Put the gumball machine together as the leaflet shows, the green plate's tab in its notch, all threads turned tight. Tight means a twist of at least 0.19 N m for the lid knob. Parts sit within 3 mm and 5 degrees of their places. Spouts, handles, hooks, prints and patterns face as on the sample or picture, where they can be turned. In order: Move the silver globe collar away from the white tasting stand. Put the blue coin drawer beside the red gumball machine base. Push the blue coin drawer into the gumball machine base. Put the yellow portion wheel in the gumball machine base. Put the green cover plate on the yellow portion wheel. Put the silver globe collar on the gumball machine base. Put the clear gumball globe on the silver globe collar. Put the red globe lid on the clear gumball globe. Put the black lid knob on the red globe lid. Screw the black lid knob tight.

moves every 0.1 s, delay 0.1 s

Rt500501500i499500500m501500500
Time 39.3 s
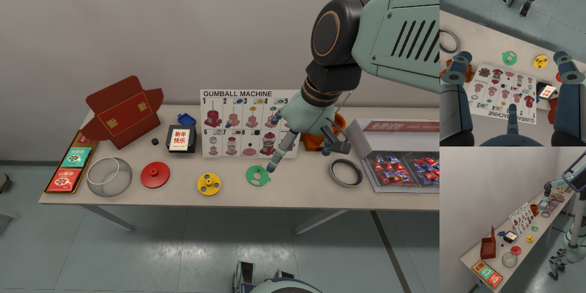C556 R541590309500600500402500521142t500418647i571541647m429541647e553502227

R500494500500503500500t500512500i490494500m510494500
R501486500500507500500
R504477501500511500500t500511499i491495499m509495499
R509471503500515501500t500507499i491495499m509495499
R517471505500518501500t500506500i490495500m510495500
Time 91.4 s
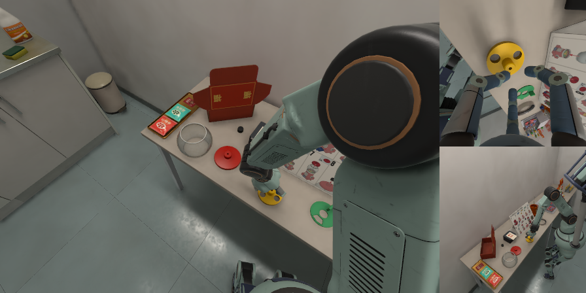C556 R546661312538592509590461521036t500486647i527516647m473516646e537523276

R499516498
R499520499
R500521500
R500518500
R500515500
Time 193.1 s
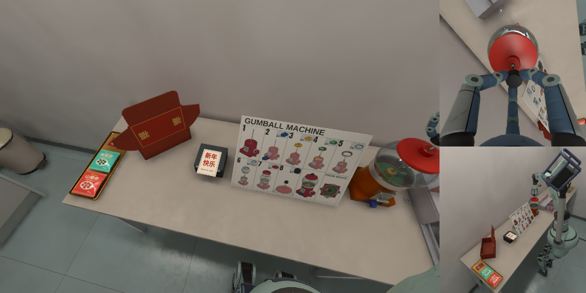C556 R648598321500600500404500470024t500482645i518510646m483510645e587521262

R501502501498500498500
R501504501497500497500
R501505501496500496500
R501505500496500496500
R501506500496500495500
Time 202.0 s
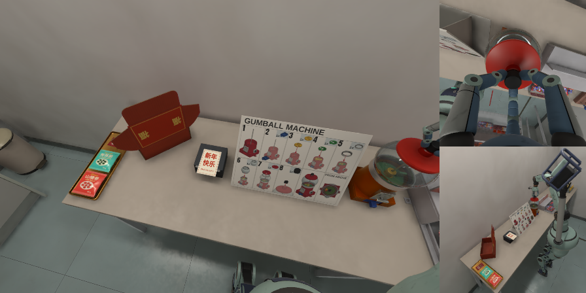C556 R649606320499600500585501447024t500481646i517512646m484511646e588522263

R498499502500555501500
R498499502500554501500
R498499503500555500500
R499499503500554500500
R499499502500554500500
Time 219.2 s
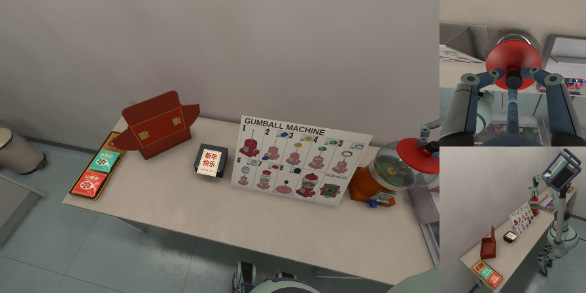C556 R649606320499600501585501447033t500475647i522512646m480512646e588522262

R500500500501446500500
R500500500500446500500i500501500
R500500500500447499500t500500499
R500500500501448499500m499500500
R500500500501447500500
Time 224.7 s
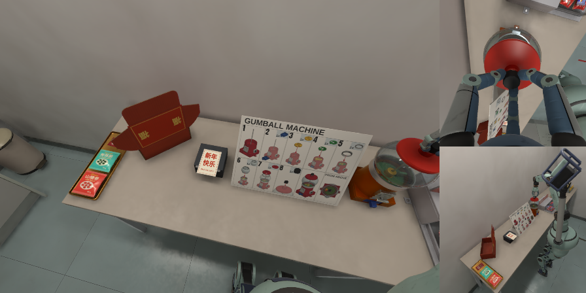C556 R649607319499600501445500416024t500478646i516509645m484510646e588522262

R499499502
hold
Rt500512495i486492493m512486492
R499499501500497500500t500504499i495497498m504495498
R500500501500496500500t500499500i501500500m499500500
R500500501501494500500t500497500i503501500m497502500
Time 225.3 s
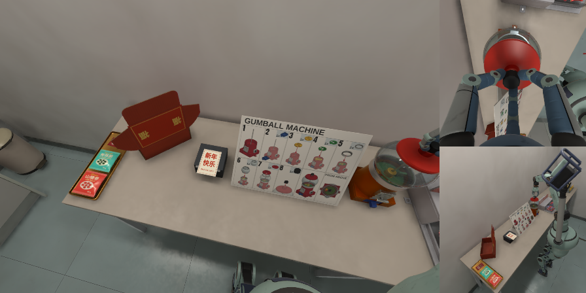C556 R649607319499600501442500418024t500477647i516509646m484510646e588522262

R500500501501493500500
R500500501500489500500
R500500501500483500500t500501500i501500500
R500500500500469500500
R500500500500455500500
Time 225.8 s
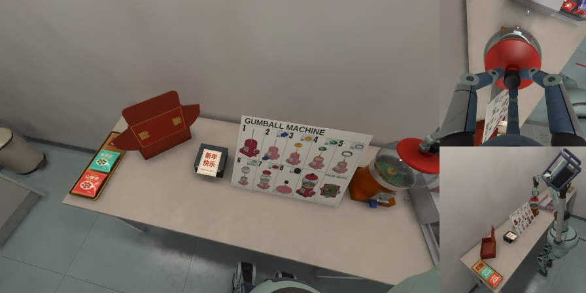C556 R649607320499600501458500409031t500475647i519511646m481512646e588522262

R500500500500448500500
R500500500501447500500
R500500500501447499500
R499500500501447499500
R499500500500447500500i499499499
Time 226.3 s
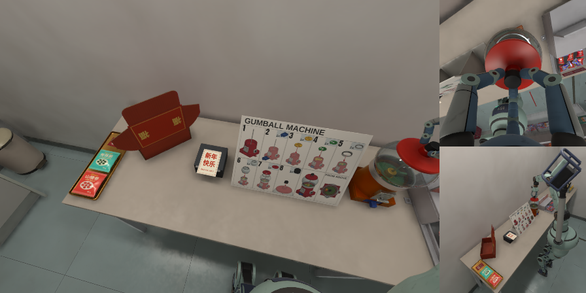C556 R649607319499600501548501412031t500476647i520511646m481512646e588522262

R500500500500447500500i498498499
R500500501501447500500
R500500500501447499500i498497499
R500500500500447499500
R499500500500447500500i498497499
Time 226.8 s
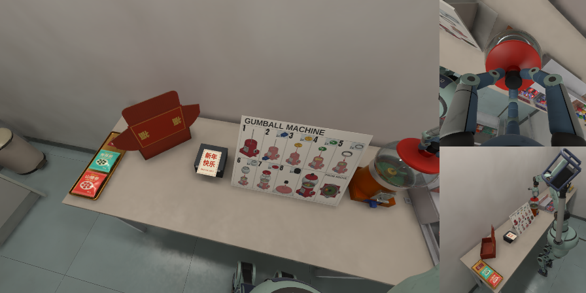C556 R649607320499600501600501493031t500476647i520511646m481512646e588522262

R499500500500447500500
R500500499501447499500
R500500500501448499500i497498499
R500500500500447500500m501500500
R500500500500446500500
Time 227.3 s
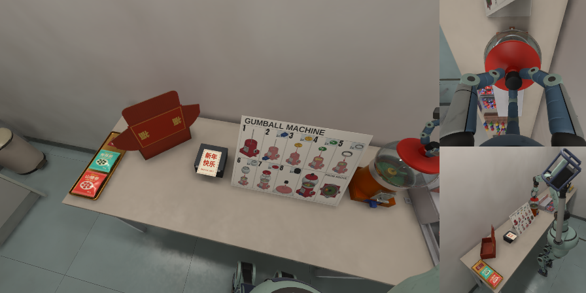C556 R649607320499600501560499580031t500476647i519510646m480512646e588522262

R500500500500446499500m503499499
R500500499500448499500
R500500499500447500500
R500500500501448500500i499499499
R500500500501447499500
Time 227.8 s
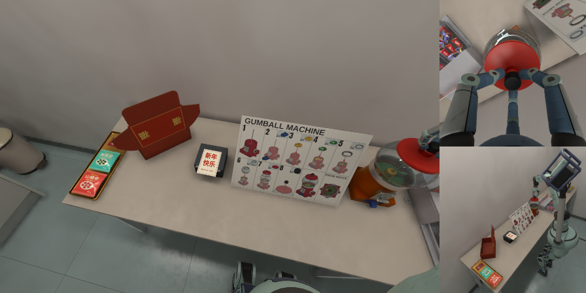C556 R649607319499600501465499594030t500476647i518510645m480512647e588522262

R500499500500447499500m503499499
R500499500500446499500i500499500
R500500500500448500500
R500500499501448500500m503500499
R500500500501447499500i501501501
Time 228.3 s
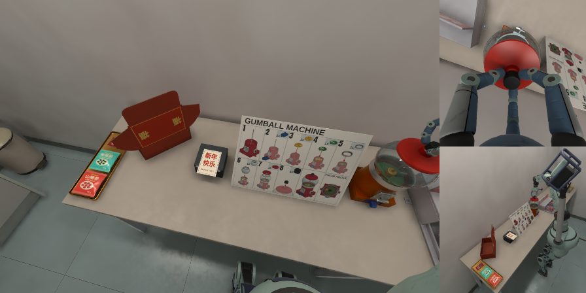C556 R649606320499600501402499521029t500476647i518510645m481512646e588522262

R500500500500451499500i501501500m502500499
R500500500500469500500
R500500500500489500500
hold
Rm500499500
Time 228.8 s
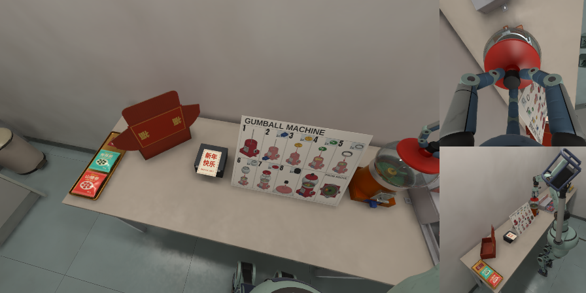C556 R649607320499600501410499455029t500476647i519510645m483512646e588522262

R500500500500501500500t500506500i498499501m498500501
R500500500500504500500t500501500m497500501
R500500500500510500500
R500500500500527500500t500502499i500501500m499499500
R500500500500544501500t500512496i490495496m510494496
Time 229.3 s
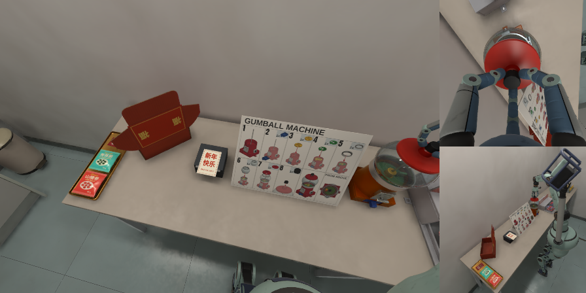C556 R649606320499600501408499462029t500476647i518510646m481512646e588522262

R500500500500552501500t500518493i483490491m518489491
R500500500499555501500t500522489i476486485m524486486
R499500499499555500500t500523487i474485482m526485483
R499500499500554500500t500525486i472483479m528483480
R499500499500555501500t500527484i470481476m531482476
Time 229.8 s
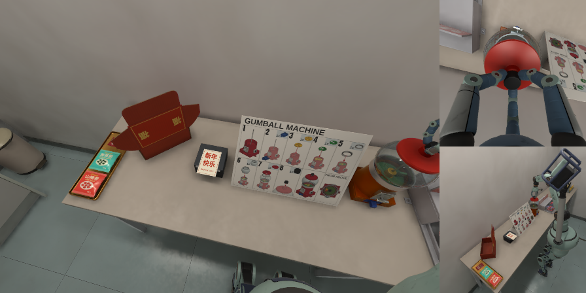C556 R649607320499600501414499552023t500480646i516510646m483510645e588522262

R499499500499553501500
R499499500499554501500
R499499499500555501500
R499499499500555501500
R499499499499555501500
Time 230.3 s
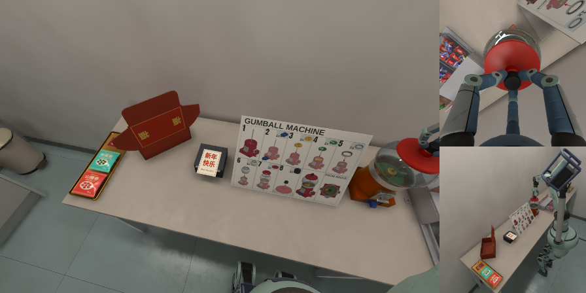C556 R649607320499600501500499600023t500481646i516510645m483511645e588522262

R499499499499554500500
R499499499500554500500
R499499499500554501500
R499499499500554501500
R499499499499554501500
